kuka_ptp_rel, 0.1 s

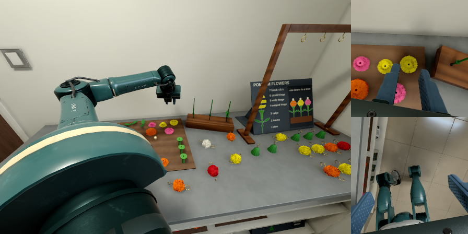R joints 144 35 -112 97 -47 97 -123, 388 -151 374, 0 0 -100, 0 -100 0, 110. L joints 56 94 -52 100 -117 75 61, 430 612 186, 38 44 -82, 77 -64 1, 29. Torso joints 348. Base. Head 55 32. Camera 81 73 497, 49 69 -54, 82 -58 0

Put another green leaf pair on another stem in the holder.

L: PTP_REL {A1 -1.28, A2 2.67, A3 -2.56, A4 -0.53, A5 1.22, A6 -4.26, A7 -0.06}
